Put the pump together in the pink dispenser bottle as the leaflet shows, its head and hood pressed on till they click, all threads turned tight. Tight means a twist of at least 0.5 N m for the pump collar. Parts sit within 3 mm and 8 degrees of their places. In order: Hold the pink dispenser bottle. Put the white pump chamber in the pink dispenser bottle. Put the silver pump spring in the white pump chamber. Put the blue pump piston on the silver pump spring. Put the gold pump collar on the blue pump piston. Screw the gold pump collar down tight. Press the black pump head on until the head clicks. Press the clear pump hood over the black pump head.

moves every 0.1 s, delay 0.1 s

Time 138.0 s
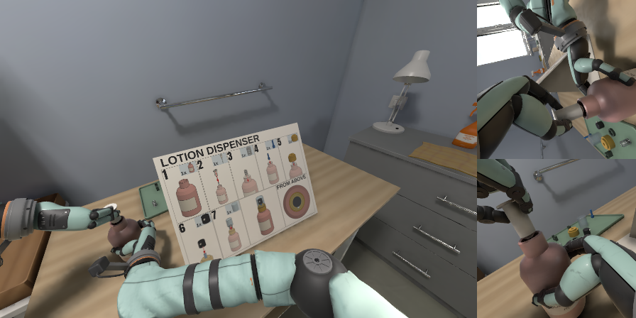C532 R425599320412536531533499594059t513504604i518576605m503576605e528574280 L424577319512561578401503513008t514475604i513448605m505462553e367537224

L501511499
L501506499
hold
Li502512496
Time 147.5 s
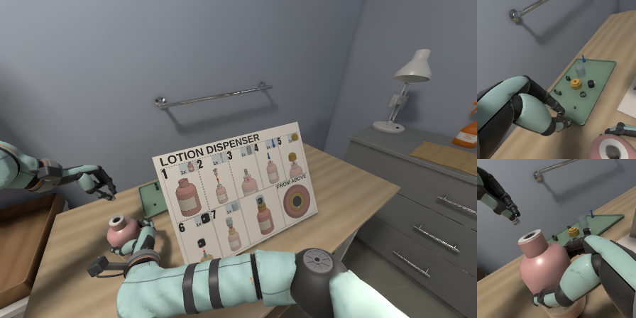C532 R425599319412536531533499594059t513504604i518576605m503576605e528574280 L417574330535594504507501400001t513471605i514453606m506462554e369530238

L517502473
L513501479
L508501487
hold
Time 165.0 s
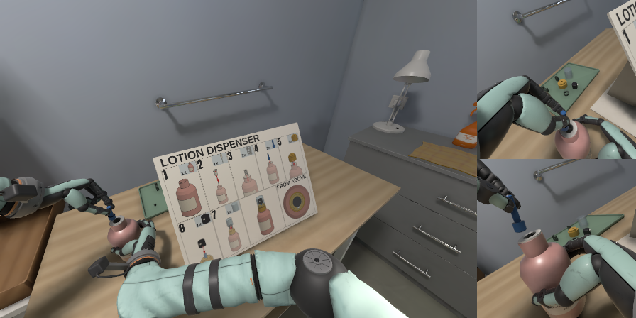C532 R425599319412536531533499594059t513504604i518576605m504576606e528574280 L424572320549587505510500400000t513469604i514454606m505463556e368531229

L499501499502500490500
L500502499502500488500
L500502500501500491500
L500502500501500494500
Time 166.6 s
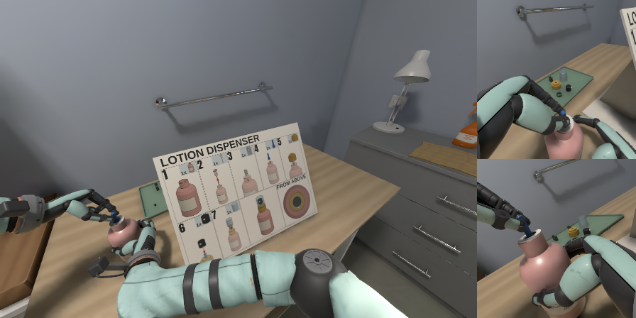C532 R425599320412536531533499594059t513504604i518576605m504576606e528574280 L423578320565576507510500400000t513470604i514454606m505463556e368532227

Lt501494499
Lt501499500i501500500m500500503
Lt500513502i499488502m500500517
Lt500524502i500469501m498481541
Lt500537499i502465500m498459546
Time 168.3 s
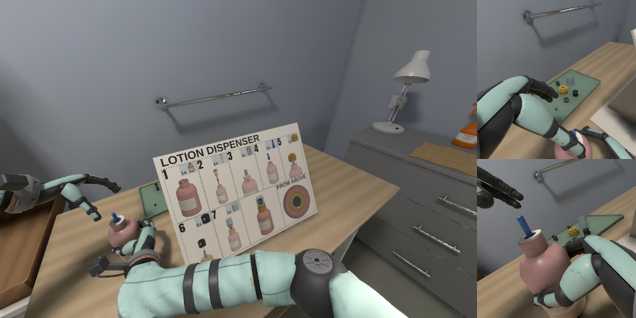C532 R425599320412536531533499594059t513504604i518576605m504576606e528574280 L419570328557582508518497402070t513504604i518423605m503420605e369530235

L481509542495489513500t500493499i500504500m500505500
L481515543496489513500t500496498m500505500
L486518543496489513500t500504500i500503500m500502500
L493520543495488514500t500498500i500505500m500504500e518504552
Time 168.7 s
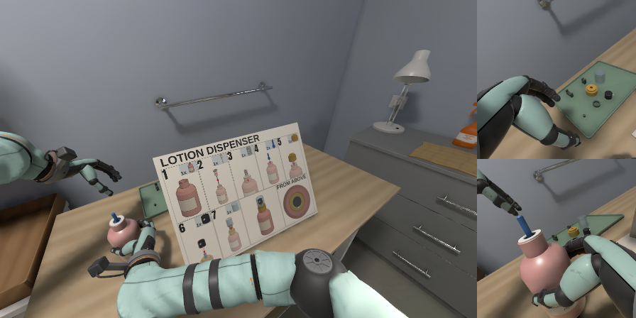C532 R425599319412536531533499594059t513504604i518576605m504576606e528574280 L411576347540591508534494406054t513494605i518428605m504428605e373530254

L506521542495488514500t500500499i500499500m500500499e525502555
L519520540496488514500t500494500i500501500m500501500
L530520535496489513500t500494500i500502500m500501500
L538520530496490512500t500499500i500500499m500500501
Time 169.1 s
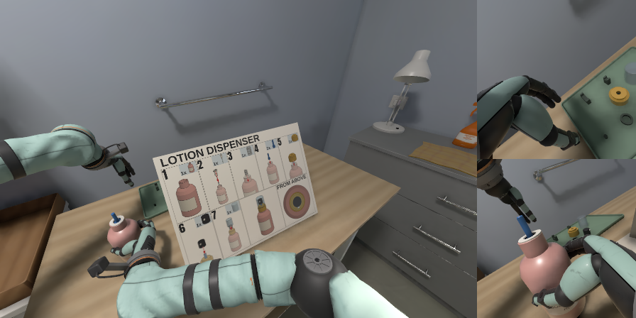C532 R425599319412536531533499594059t513504604i518575605m504576606e528574280 L414585365520598505550494414051t513493605i518430605m504430605e386532278

L541519527497491512500t500500499i500499500
L541517524497492511500t500501500m500499500
L534514519498493508500
L525510513499495506500
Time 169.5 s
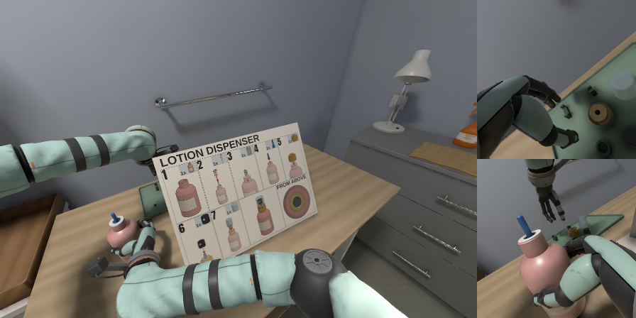C532 R425599319412536531533499594059t513504604i518575605m504576606e528574280 L431594376505600501562498421050t513492604i518429605m504430606e406536295

L513505506499498504500
L505500501
hold
L501498498501500500500
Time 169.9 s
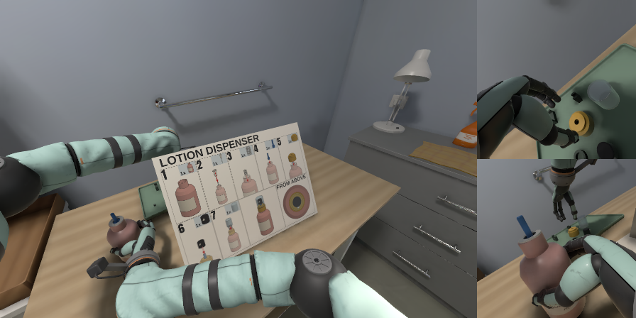C532 R425599319412536531533499594059t513504604i518576605m504576606e528574280 L435596379500600499564499424050t513492605i518429605m504429605e411537298

hold
hold
L500509499
L499519499
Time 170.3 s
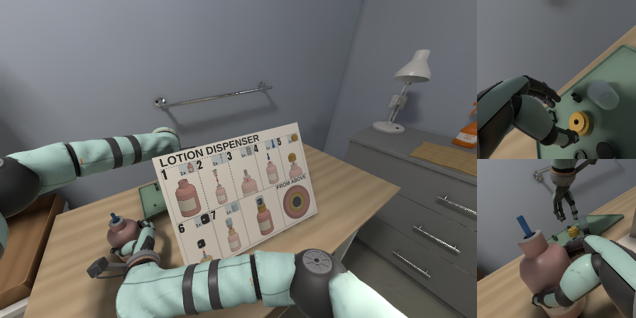C532 R425599319412536531533499594059t513504604i518576605m504576606e528574280 L435597379500600500564500424050t513492605i518429605m504429605e411538298

L500520499
L501519498
L501517498
L500514499
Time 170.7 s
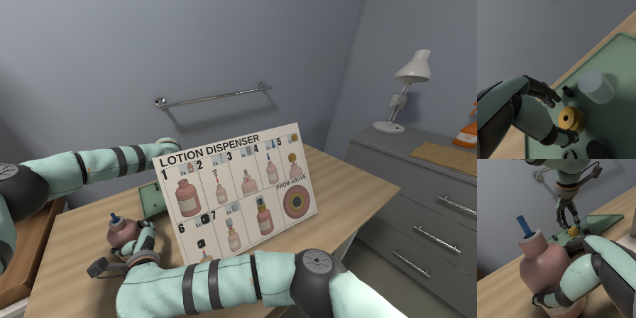C532 R425599319412536531533499594059t513504604i518576605m504576606e528574280 L435607379500600500564500424050t513492605i518429605m504429605e412543299

L501507499
hold
hold
Lt500498500i500503500m500503500
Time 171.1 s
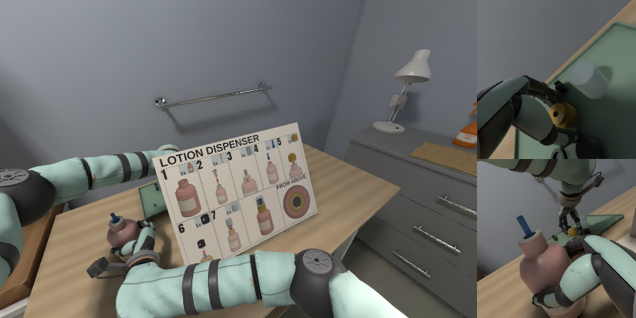C532 R425599319412536531533499594059t513504604i518576605m504576606e528574280 L435610379500600500564500424050t513492605i518429605m504429605e412544299

Lt500495500i500505500m500505500
Lm500505500
Lt500496500i500505500m500505500
Lt500496500i500505500m500505500
Lt500496500i500505500m500505500
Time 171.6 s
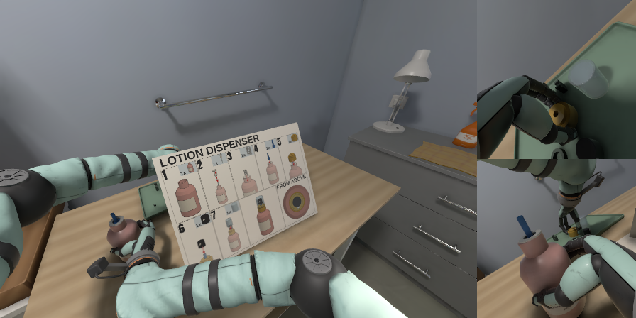C532 R425599319412536531533499594059t513504604i518576605m504576606e528574280 L435610379500600500564500424040t513487605i518435605m504435605e412544299

Lt500496500i500505500m500505500
Lt500500499i500501500m500503500
Lt500492499i500505499m500502499
Lt501484497i500509498m500504499
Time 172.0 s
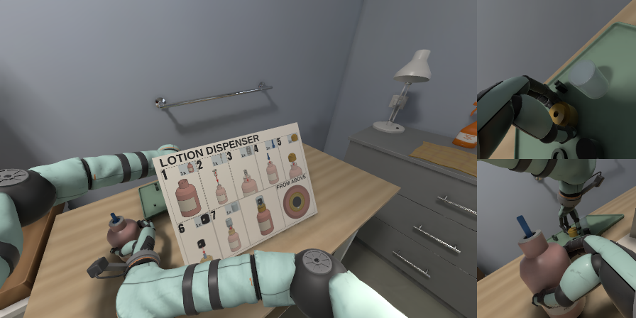C532 R425599319412536531533499594059t513504604i518576605m504576606e528574280 L435610379500600500564500424036t513487605i518438606m504439606e412544299

Lt501477495i500513497m500506498
Lt502479495
Lt502479495i499514497m500508498
hold
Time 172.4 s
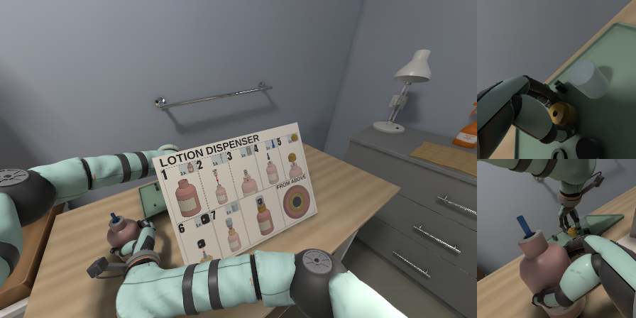C532 R425599319412536531533499594059t513504604i518576605m504576606e528574280 L435610379500600500564500424032t513484604i519439605m503439605e412544299

hold
L500486498e502493500
L500473498
L499466497
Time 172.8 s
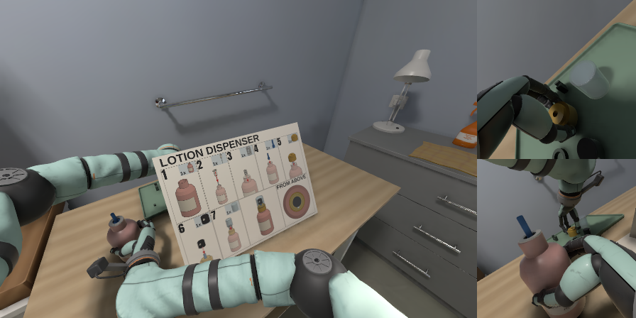C532 R425599319412536531533499594059t513504604i518576605m504576606e528574280 L435606379500600500564500424032t513484604i518439606m503439605e411540298

L496465495
Rt505546486 L486467489500499500500
L477470482500498500500
L468473476
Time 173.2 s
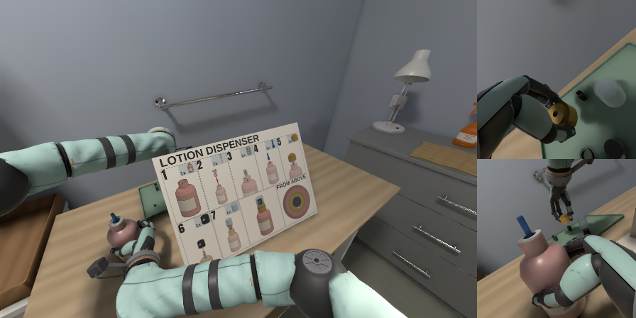C532 R425599319412536531533499594059t513504604i518576605m504576606e527574280 L430593376500600501565500424032t513484604i518439606m503439605e404533293

L463476472499498500500
L462477469499497500500
L466476467499497500500
L477475462499497500500
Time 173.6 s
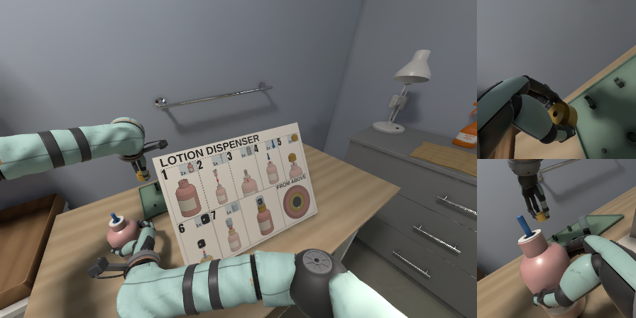C532 R425599319412536531533499594059t513504604i518576605m504576606e528574280 L414583364500600501568500426032t513484604i518439606m503439605e389528280

L490475456499497500500
L505477454499497501500
L517480454499497501500
L522485456499497500500
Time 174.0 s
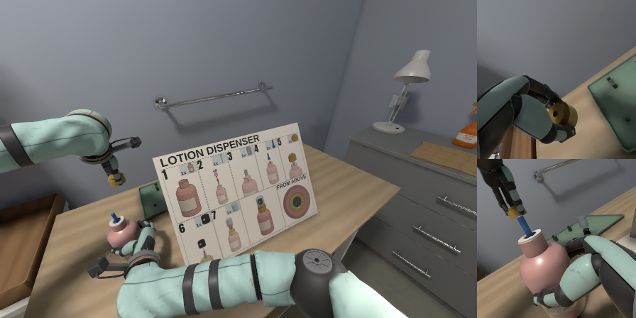C532 R425599319412536531533499594059t513504604i518576605m504576606e528574280 L412573346500600501571501429032t513484604i518439606m503439605e381525268

L521491458
L520496461498498500500
L519500464
L517502469e500495496
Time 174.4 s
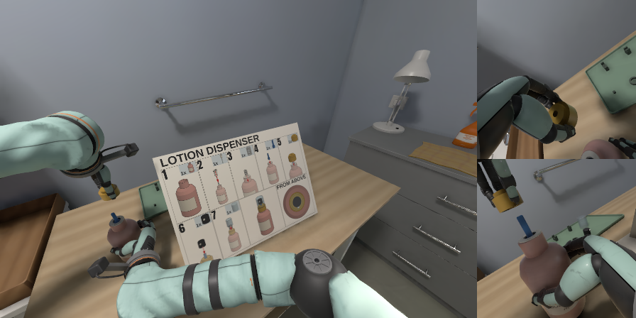C532 R425599319412536531533499594059t514504604i518576605m504576606e528574280 L420570328500600501573501431032t513484604i518439606m503439605e379523263

L513502476499500500500
L508501486
hold
hold
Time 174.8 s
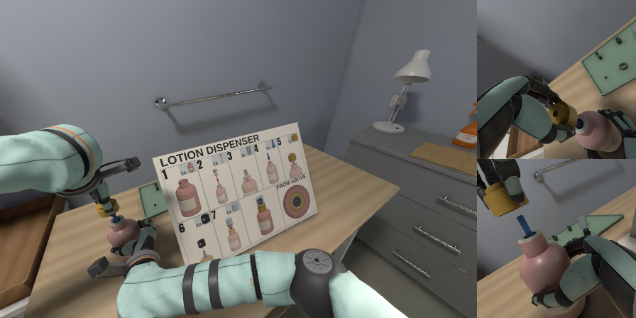C532 R425599319412536531533499594059t514504604i518576605m504576606e528574280 L424571320500600500573500431032t513484604i518439606m503439605e379522262

hold
L502506498
L503515499
L502515499
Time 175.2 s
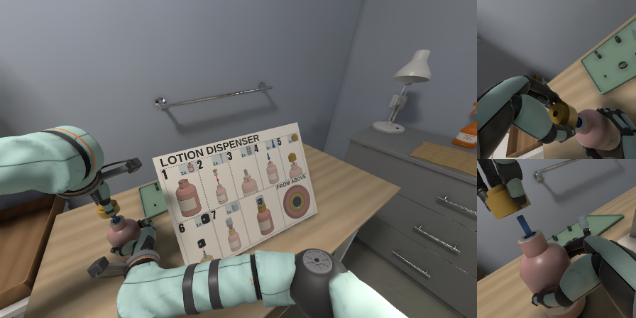C532 R425599319412536531533499594059t514504604i518576605m504576606e528574280 L424574320500600500573500431032t513484604i518439606m503439605e379523263

L502510499
L501507499
L500506499
L500507498
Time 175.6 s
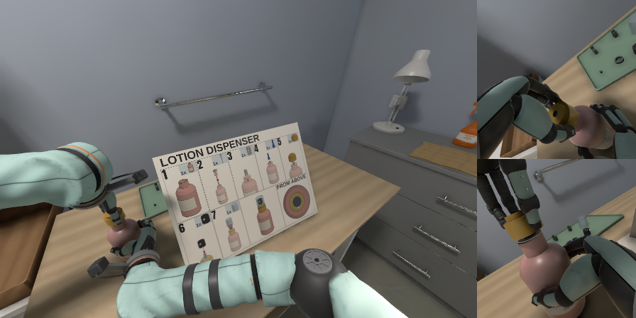C532 R425599319412536531533499594059t514504604i518576605m504576606e528574280 L425579320500600500573500431032t513484604i518439606m503439605e379524264

L500508499
hold
L501500499
hold
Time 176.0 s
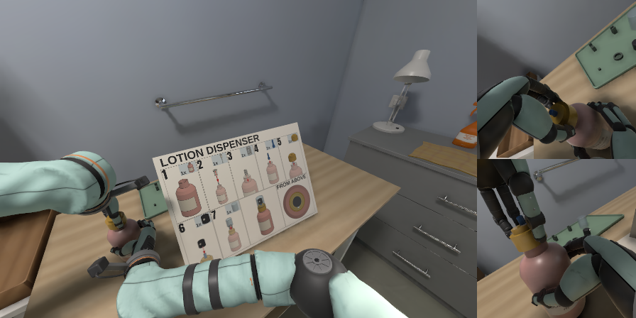C532 R425599319412536531533499594059t514504604i518576605m504576606e528574280 L424582320500600500573500431032t513484604i518439606m503439605e379524264

Rt503546486
hold
L501499499500502500500t502482496i499512497m501507498
L501499499500507500500t502483496
L501499499500523500500i499511497m501506498
L501499498500539499500t501484496
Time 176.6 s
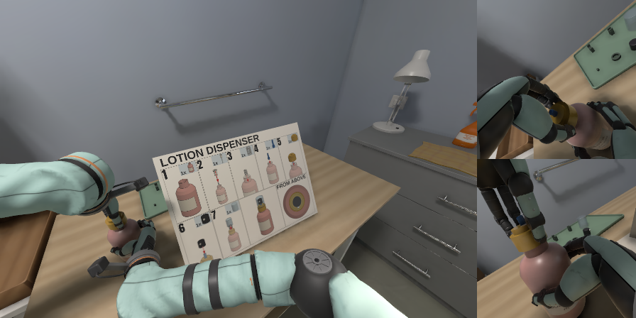C532 R425599319412536531533499594059t513504604i518576605m504576606e528574280 L424582320500600500566500425033t513485604i518440605m503439605e377526260

L500499498500546499500t500484497i499510498
L500499499500548500500
L501499499500548500500t500485497m501505499
L501499499500548499500i500510498
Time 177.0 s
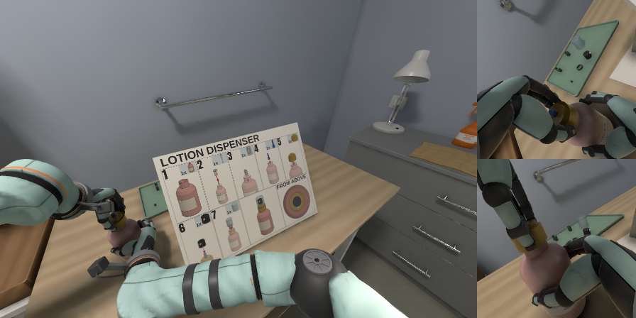C532 R425599320412536531533499594059t513504604i518576605m504576606e528574280 L424582320499600499503499400033t514485604i517439605m503440605e370530245

L500499499501548499500
L500499499501547499500t499485497
L500499500500547499500
L500499500500547499500
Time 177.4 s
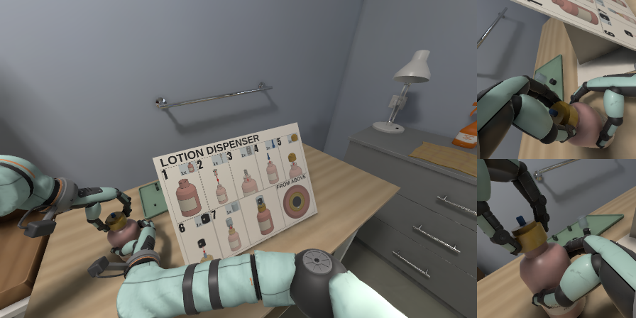C532 R425599320412536531533499594059t513504604i518576605m504576606e528574280 L424582320499600499437499423033t514485604i517439605m504439605e370531243

L500499500500548499500
L500499500500545500500t499489498i500507498m500504499
L501499500501527500500t500496500i500503500m500501500
Lt500501500i500499500m500499500
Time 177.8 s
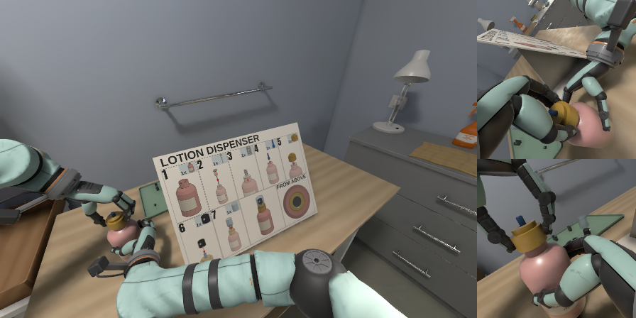C532 R425599320412536531533499594059t514504604i518576605m504576606e528574280 L424582320500600500403500478033t514485604i518439605m504439605e372530252

L501499499500500500500t500501500
L500499499500497500500t499502500i500498500m500498500
L501499499500491500500t499502500i500498500m500497500
L501498499500484500500t499506500i500493500m500493500
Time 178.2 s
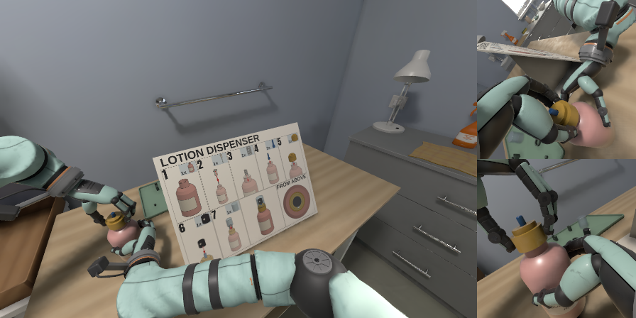C532 R425599319412536531533499594059t513504604i518576605m504576606e528574280 L424582320500600500403500476037t515487605i518437606m504437605e372530250

L500498499500468500500t499506500i500493500m500493500
L501498498500454501500t499503500
L502498498500448500500e495505482
L502498498500446500500
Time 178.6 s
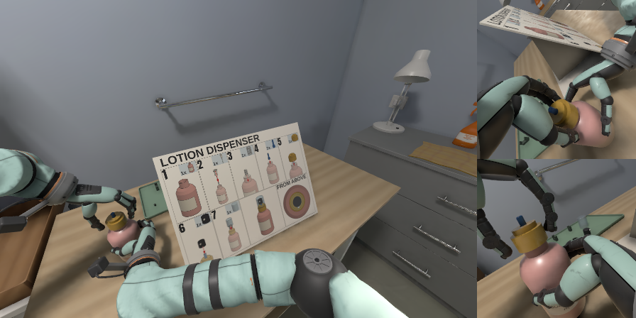C532 R425599319412536531533499594059t513504604i518576605m504576606e528574280 L424583320499600499429498429049t513492605i518430606m504430605e370531242

L502497499501446500500
L501497500501446500500
L501498500501446501500
L501498500501446501500t499496500i500502500m500503500
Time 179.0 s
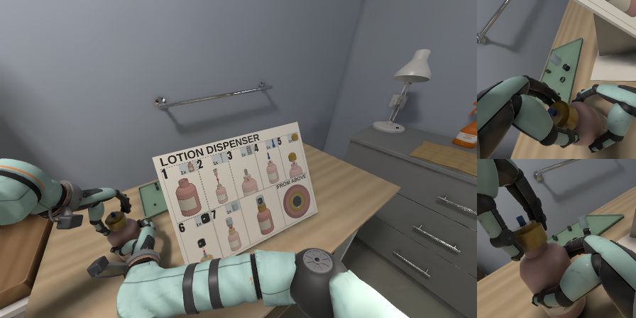C532 R425599319412536531533499594059t513504604i518576605m504576606e528574280 L424582320501600498504498400049t513492605i518430606m504430605e371529248

L501497499501446501500t499490500i500508500m500508500e520486546
L501497499500449502500t500495500i500506500m499506500
L501497500500467503500t500495499i500503499m500501499
L501498499500486502500t501491498i500504499m500502499
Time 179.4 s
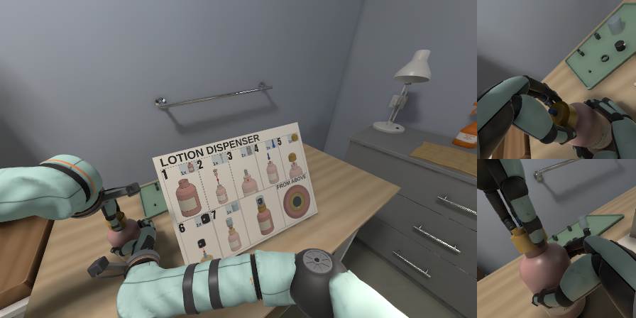C532 R425599319412536531533499594059t513504604i518576605m504576606e528574280 L424582320501600500571499430038t512486605i518436606m504436605e379524264

L500498498500498501500t501486498i500507499m500503499
L500498499500506501500
L501498499500523500500t501487498i499508499m500504500
L501499499500539500500t501486498i499508499m500504500
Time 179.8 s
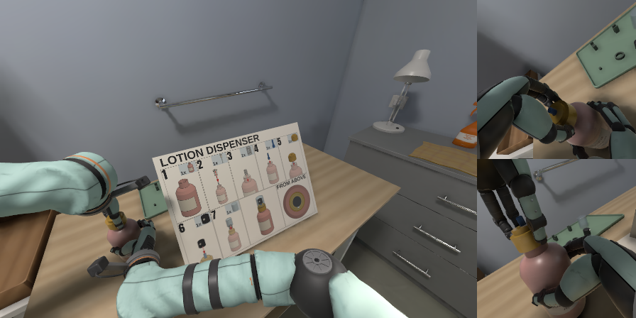C532 R425599319412536531533499594059t513504604i518576605m504576606e528574280 L424582320500600500570500428034t513483604i518437605m503437605e377525261

L500499499500547500500t501487497
L500498499500549500500
L500499499500550500500t500486497
L500499500500549499500
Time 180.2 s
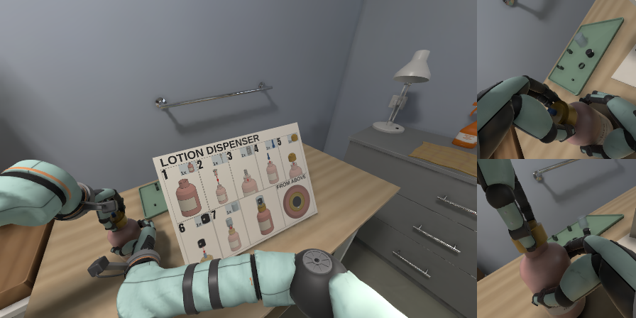C532 R425599320412536531533499594059t513504604i518576605m504576606e528574280 L424582320499600499507499400033t513483604i517437605m503438605e370530246

L500498500501549499500
L500499500501549499500
L500499500500549499500
L501499500500549499500
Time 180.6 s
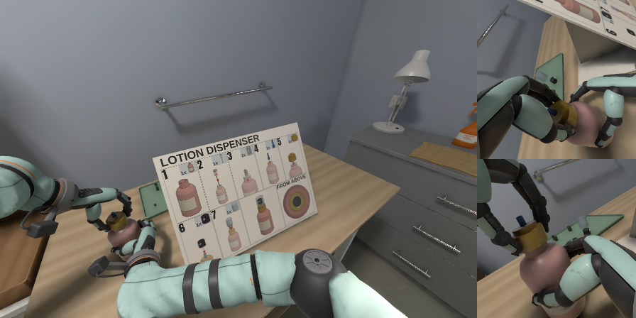C532 R425599320412536531533499594059t513504604i518576605m504576606e528574280 L424583320499600499438499422033t514483604i517437605m503438605e370531243

L501499500500549499500
L501498500500545499500t498487497
L501498500501528499500
L502498500501511500500
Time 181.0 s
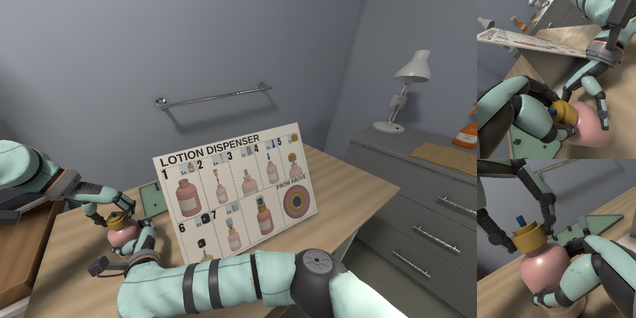C532 R425599320412536531533499594059t514504604i518576605m504576606e528574280 L424582320500600500403500477033t514483604i518437605m503438605e372530251

hold
hold
L501499499499499500500t498490498i500506499
Lt499497500i500502500m500501500
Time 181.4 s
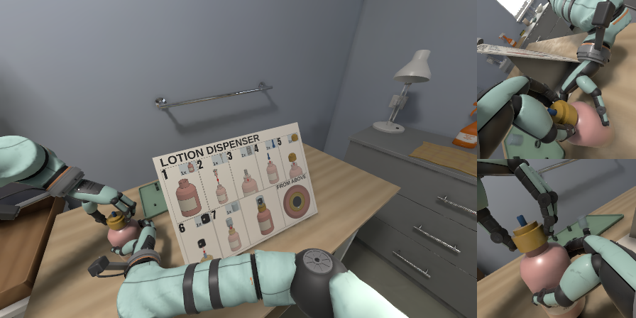C532 R425599320412536531533499594059t514504604i517576605m504576606e528574280 L424582320500600500402500481033t513483604i518437605m503438605e372530252

L501498499500498500500t500501500i500499500m500499500
L501498499501496500500t500501500i500498500m500498500
L501499499500492500500t500501500i500498500m500497500
L501499499500484500500t500502500i500497500m500497500
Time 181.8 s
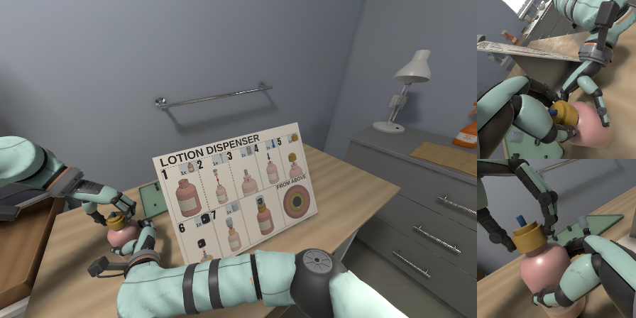C532 R425599319412536531533499594059t513504604i517576605m504576606e528574280 L424582320500600500403500476037t514486605i518435605m503436605e372530250

L501498499500468500500t500505500i500494500m500494500
L501498499500454501500t500507500i500495500
L501498498500448500500t499505500i500497500
L501498498501447500500t499502500
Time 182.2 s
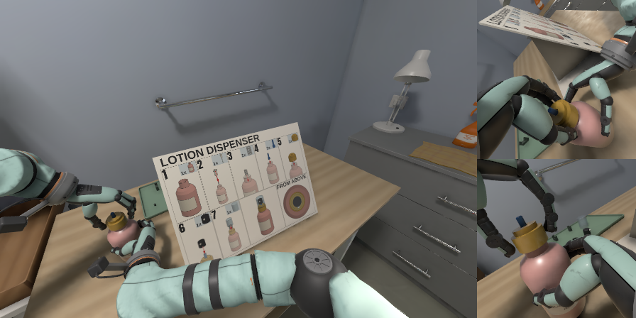C532 R425599319412536531533499594059t513504604i518576605m504576606e528574280 L424583320499600499429499429048t513491605i518430605m503431605e370530242

L502498499501446501500
L501498500501445500500
L501497500501446500500
L501497500501446501500t500497500i500503500m500503500
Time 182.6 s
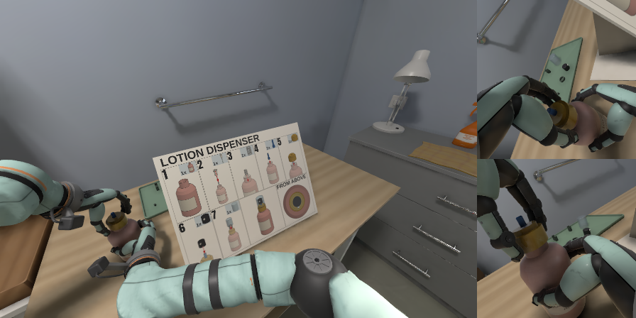C532 R425599319412536531533499594059t513504604i518576605m504576606e528574280 L424583320501600499504499400049t513492605i518430605m503430605e371529248

L501498500501446502500t500492500i500508500m500509500e519494550
L501498500500449502500t500498500i500503500m500503500
L501497499500467502500t500494500i500503500m500502500
L501497499500486502500t501489498i500506499m500503499
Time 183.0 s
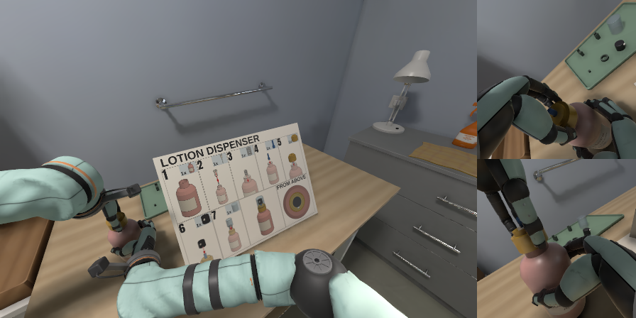C532 R425599319412536531533499594059t513504604i518576605m504576606e528574280 L424583320501600500571499430040t512487605i518435606m503436605e378527264

L501498498500498501500t501485498i500509499m500505499
L501498499500506501500
L500498499500523501500t501487497i499509498m501505499
L500499499500539500500t501486497
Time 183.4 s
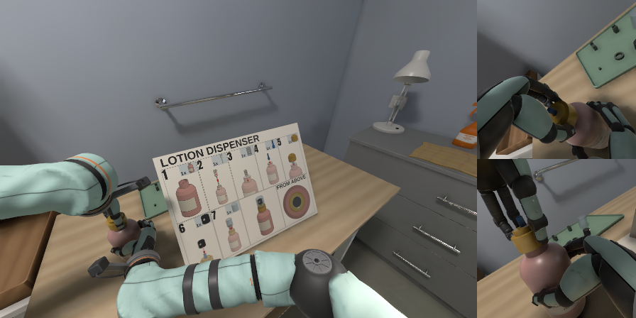C532 R425599320412536531533499594059t513504604i518576605m504576606e528574280 L424583320500600500570500428034t513484604i518438605m503437605e377528262

L500499498500547500500t500486497
L500498499500549500500
L501498499500550500500i500508499
R501498499500500500500 L501498499500549499500
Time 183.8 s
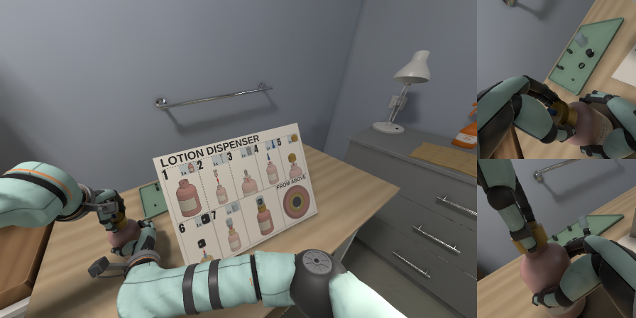C532 R425599320412536531533499594059t513504604i518576605m504576606e528574280 L424583320499600499507499400033t514484604i517438605m504438605e371529246

L500498500500549499500
L500498500501549499500
L500499500501549499500
L500498500500549499500
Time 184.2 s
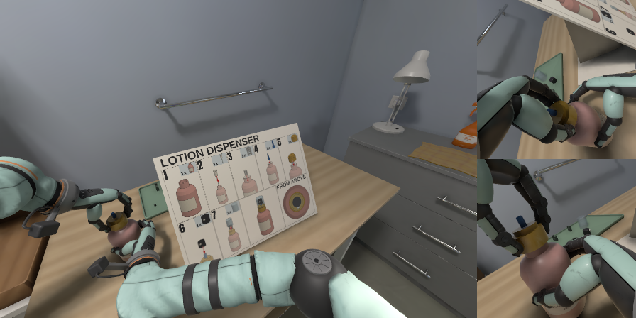C532 R425599320412536531533499594059t513504604i517576605m504576606e528574280 L424583320499600499438499422033t514484604i518438605m504438605e370530243

L501498500500549499500
L501498500500545499500
L502498500500528499500
L502498500500511499500
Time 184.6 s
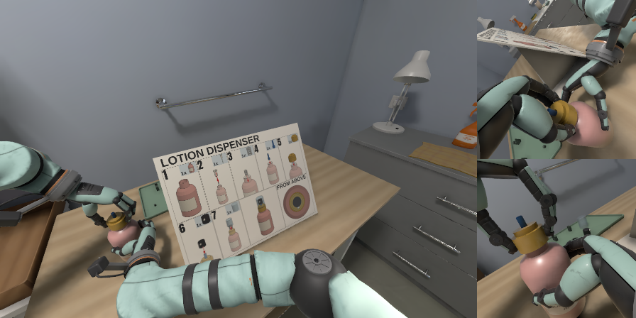C532 R425599320412536531533499594059t514504604i517576605m504576606e528574280 L424583320500600500403500477033t514484604i518438605m504438605e372530252

hold
hold
L501498499500499500500t498490498i500506499m500503499
Lt499497500i500502500m500501500
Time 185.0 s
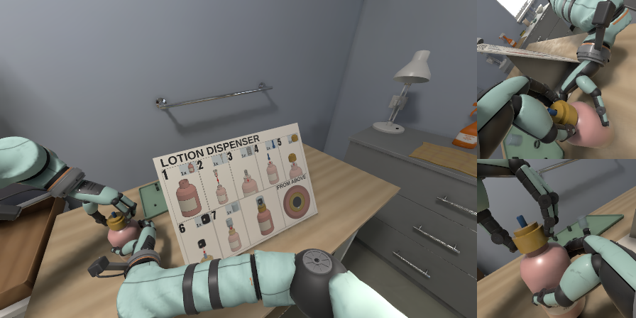C532 R425599320412536531533499594059t514504604i517576605m504576606e528574280 L424583320500600500402500482033t514484604i518438605m504438605e372530252

L501498499500498500500t500501500i500499500m500499500
L501498499500496500500t500501500i500499500
Rt502546487m500483497 L501499499501491500500t500501500i500498500m500498500
L501499499500484501500t500502500i500497500m500497500
